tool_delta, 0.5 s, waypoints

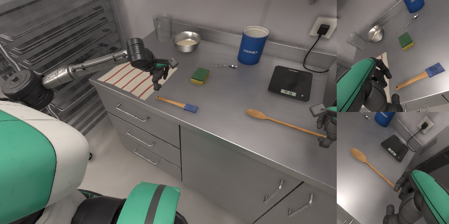R 411 497 319, 0 100 -1, 38 1 93, 19, tips 16 23 107, 17 70 108, 6 44 74, -10 40 66, -22 39 60. L -57 482 571, 0 100 0, -36 0 -93, 23, tips 16 -20 106, 17 -72 108, 6 -44 74, -10 -40 66, -21 -39 60. Base. Camera 885, -5 75 66, 100 7 0

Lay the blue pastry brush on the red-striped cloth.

R554596517500499511484t501512497i502487496m500499497r500500497l501500498 L532464536501501510497t500498500i500500500m500500500r500499500l501500500
